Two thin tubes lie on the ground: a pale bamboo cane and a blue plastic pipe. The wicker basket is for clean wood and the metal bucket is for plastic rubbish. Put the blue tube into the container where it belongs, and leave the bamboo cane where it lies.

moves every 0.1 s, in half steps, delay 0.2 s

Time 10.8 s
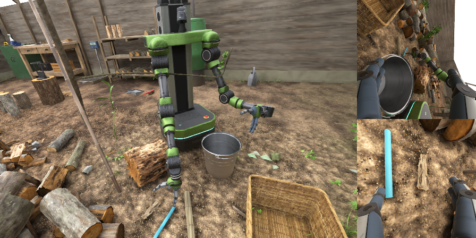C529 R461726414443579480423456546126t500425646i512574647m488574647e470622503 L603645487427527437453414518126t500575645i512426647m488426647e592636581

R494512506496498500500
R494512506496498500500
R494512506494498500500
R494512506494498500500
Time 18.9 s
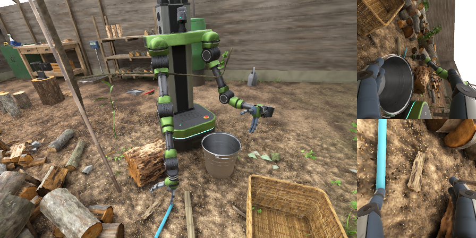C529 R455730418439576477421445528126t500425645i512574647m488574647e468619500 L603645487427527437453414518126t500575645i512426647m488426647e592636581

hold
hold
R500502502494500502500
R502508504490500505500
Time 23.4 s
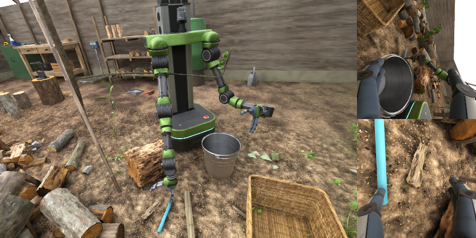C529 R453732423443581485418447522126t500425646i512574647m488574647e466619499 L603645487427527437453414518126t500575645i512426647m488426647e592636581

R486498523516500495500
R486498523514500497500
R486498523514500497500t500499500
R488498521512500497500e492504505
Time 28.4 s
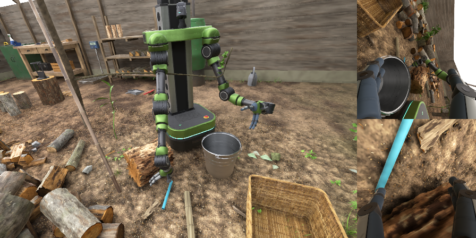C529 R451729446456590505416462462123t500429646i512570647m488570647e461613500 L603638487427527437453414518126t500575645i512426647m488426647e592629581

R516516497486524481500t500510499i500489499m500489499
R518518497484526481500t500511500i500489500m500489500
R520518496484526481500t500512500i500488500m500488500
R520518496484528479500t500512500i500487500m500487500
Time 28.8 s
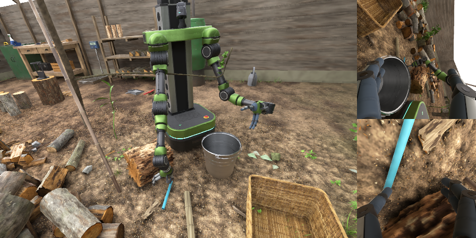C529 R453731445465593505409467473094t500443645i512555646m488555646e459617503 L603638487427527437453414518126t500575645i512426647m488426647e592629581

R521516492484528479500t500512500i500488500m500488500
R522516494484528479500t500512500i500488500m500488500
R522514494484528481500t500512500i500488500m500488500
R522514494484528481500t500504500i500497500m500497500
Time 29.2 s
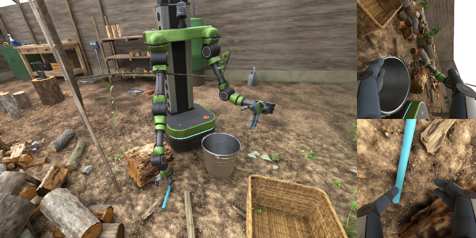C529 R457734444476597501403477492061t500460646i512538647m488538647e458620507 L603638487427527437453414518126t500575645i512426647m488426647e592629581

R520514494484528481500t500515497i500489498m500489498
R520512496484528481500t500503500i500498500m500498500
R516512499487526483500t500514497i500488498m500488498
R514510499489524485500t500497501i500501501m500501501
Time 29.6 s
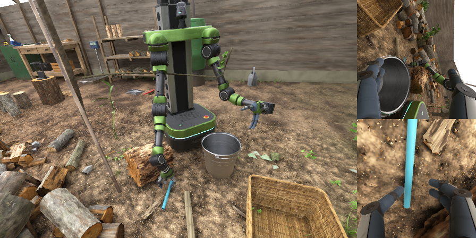C529 R461737443485599497401485506041t500471645i512529646m488529646e457623512 L603638487427527437453414518126t500575645i512426647m488426647e592629581

R510508501491520487500
R508504501491516491500i500505501m500505501
R504502502
R502500500496504496500
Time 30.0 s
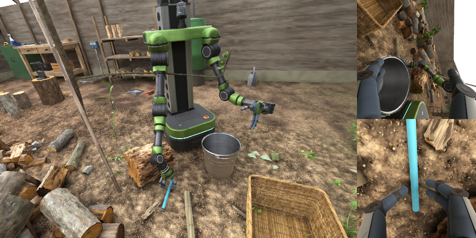C529 R463739443492599492402494519040t500471645i512528646m488528646e457625516 L603638487427527437453414518126t500575645i512426647m488426647e592629581

hold
hold
hold
hold
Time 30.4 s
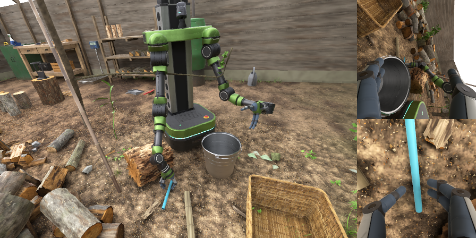C529 R463739443494599490403496522043t500469645i512530647m488530647e456626517 L603638487427527437453414518126t500575645i512426647m488426647e592629581

R500500504t500502500i500498500m500498500
R502502506t500508498i500494499m500494499
R503506510t500503500i500498500m500498500
R503508512t500509498i500493499m500493499
R503508512t500498501i500501500m500501500
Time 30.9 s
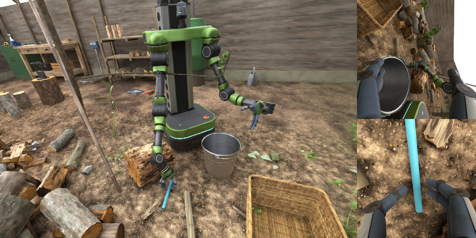C529 R464740444494599490403496522035t500474645i512526646m488526646e456626517 L603638487427527437453414518126t500575645i512426647m488426647e592629581

R503508512
R503508512
R503508512
R503508512t500499500
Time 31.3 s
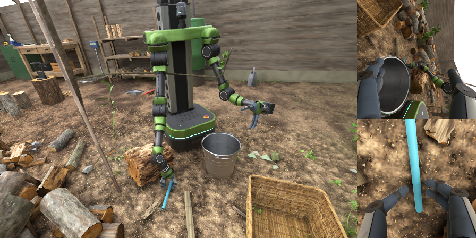C529 R464741445494599491403496522037t500473645i512527646m488527646e457627518 L603638487427527437453414518126t500575645i512426647m488426647e592629581

R503508512
R503508512
R503508512
R503508512
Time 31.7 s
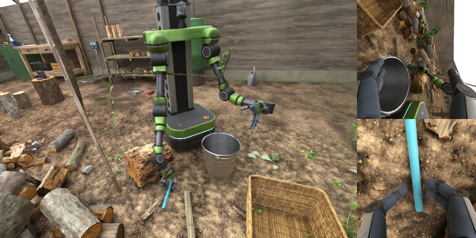C529 R464743447494599490403496522038t500472645i512527646m488527646e457627519 L603638487427527437453414518126t500575645i512426647m488426647e592629581

R503510512
R503510512
R503510512
R501508512
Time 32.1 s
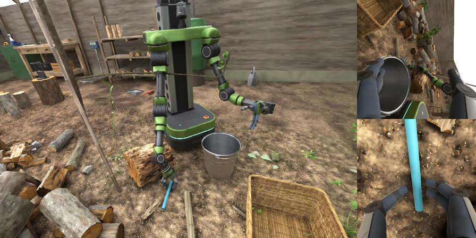C529 R465745449494599490403497522038t500472645i512527646m488527646e457627519 L603638487427527437453414518126t500575645i512426647m488426647e592629581

R501508512
R503508512
R503510514
R500498500
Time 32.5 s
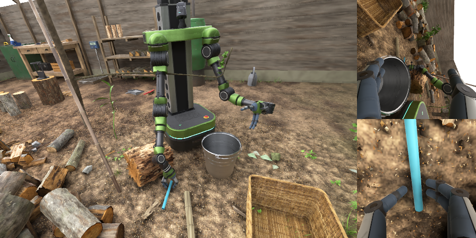C529 R465746450494599490403497522038t500472645i512527646m488527646e457627519 L603638487427527437453414518126t500575645i512426647m488426647e592629581

Rt500499501
hold
hold
Rt500498501
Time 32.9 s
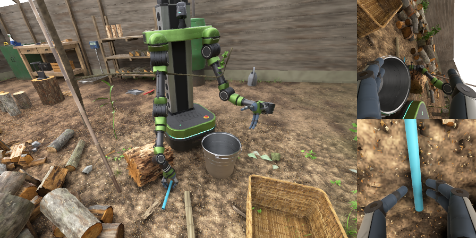C529 R465746450495599490403497522037t500473645i512527646m488527646e457627519 L603638487427527437453414518126t500575645i512426647m488426647e592629581

hold
Rt500505500i500496500m500496500
R500498500
Rt500506500
Rt500506500i500496501m500496501
Rt500506500i500496501m500496501
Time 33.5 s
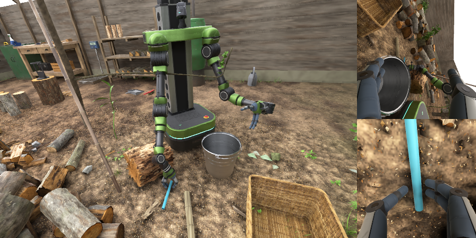C529 R465746450494599490403497522030t500477646i512524646m488524646e457627519 L603638487427527437453414518126t500575645i512426647m488426647e592629581

Rt500506499i500496500m500496500
Rt500506500i500494500m500494500
Rt500505500i500494500m500494500
Rt500505500i500495500m500495500
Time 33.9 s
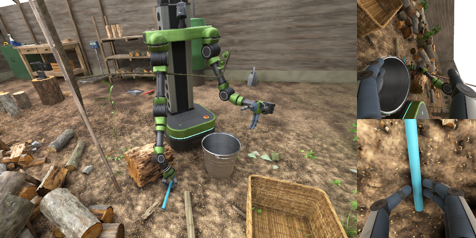C529 R465746450494599490403497522020t500483645i512520647m488520647e457627519 L603638487427527437453414518126t500575645i512426647m488426647e592629581

Rt500502499i500498499m500498499
Rt500510496i500493497m500493497
Rt500516492i500488495m500488495
Rt500519490i500485494m500485494
Rt500518491
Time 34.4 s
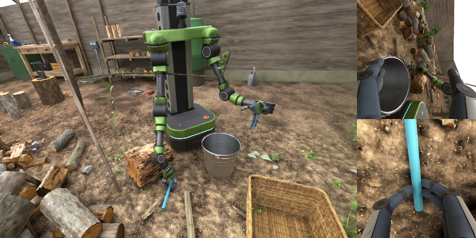C529 R465746450494599490403496522014t500486645i512517647m488517647e457627519 L603638487427527437453414518126t500575645i512426647m488426647e592629581

Rt500517492
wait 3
R500492500e500490494 L500492502e500492498
R500480500e500480494 L500482502e500482498
R500466500e500466494 L500468500e500468498
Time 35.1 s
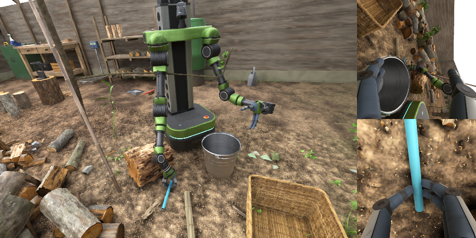C529 R465746450494599490403496522012t500487644i512517647m488517647e457627519 L603638487427527437453414518126t500575645i512426647m488426647e592629581

R500452502e500454496 L500454500e502454498
R500440502e500448504 L500442500e500446498
R500430502e501452518 L500430502e500440500
R500426502e502454524 L498426502e500440500
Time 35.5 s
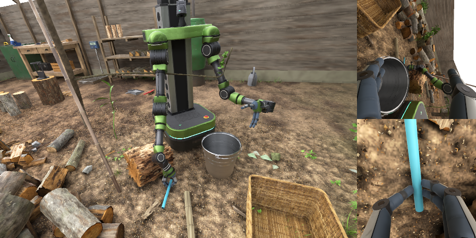C529 R465741450494599490403496522012t500487644i512517647m488517647e457621519 L603633487427527437453414518126t500575645i512426647m488426647e592623581

R500430502e501450516 L498430502e500440500
R500434502e500444506 L500436500e500440500
R500436500e500440498 L500438500e502440498
R500438502e500440498 L500438500e502440498
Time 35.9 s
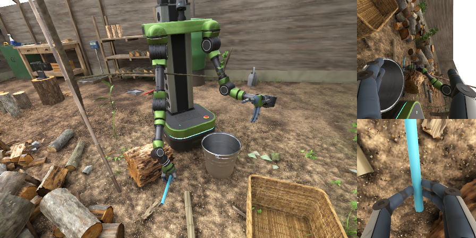C529 R465730450494599490403496522012t500487644i512517647m488517647e457614522 L603622487427527437453414517126t500575645i512426647m488426647e592614581

R500436500e500440500 L500438502e502440498
R500440502e500438494 L500440502e500440500
R500440500e500438494 L500440502e500440500
R500438500e500440496 L500440502e500440498
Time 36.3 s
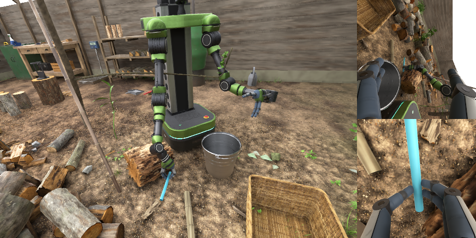C529 R465720450494599491403496522012t500487644i512517647m488517647e457605522 L603612487427527437453414518126t500575645i512426647m488426647e592605581

R500438500e500440498 L500440502e500440498
R500438502e500440500 L500438502e502440498
R500440502t500516493i500484494m500484494e500438496 L498440500e502440498
R500438502e500438496 L498440500e500440498
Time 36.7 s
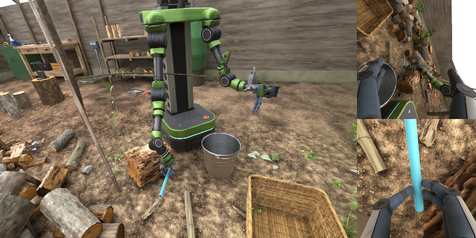C529 R465711450494599490403496522012t500487644i512517647m488517647e457595522 L603603487427527437453414518126t500575645i512426647m488426647e592596581

R500438500e500436494 L498440500e502438498
R500438500e500436494 L500440502e502438498
R500436500e500438498 L500438502e502440498
R500438502e500438496 L500438502e502440498
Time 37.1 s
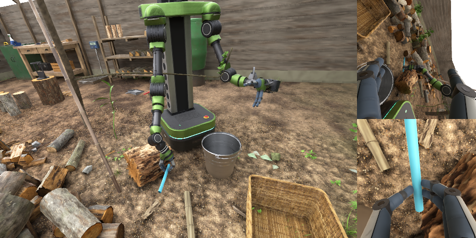C529 R465702450494599490403496522012t500487644i512516647m488516647e457586522 L603594487427527437453414518126t500575645i512426647m488426647e592586581

R500446502e499430482 L500444502e502438498
R500458502e497430468 L500456502e502444498
R500470500e498446472 L500472502e502460498
Re499470482
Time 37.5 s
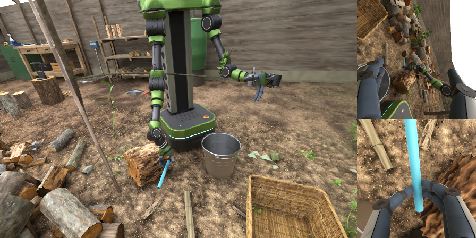C529 R465692450494599491403497522012t500487644i512516647m488516647e457576520 L603584487427527437453414518126t500575645i512426647m488426647e592577581

hold
hold
hold
R521492508502500498500
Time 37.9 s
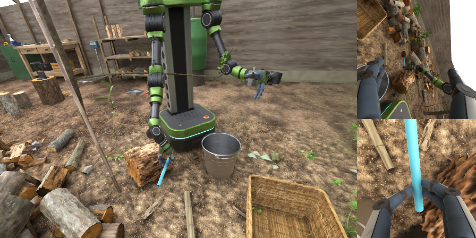C529 R465691450494599490403496522012t500487644i512516647m488516647e457572518 L603583487427527437453414518126t500575645i512426647m488426647e592574581

R544486519506498496500
R579476532509498493500
R604466544513500491500
R621456553513500491500
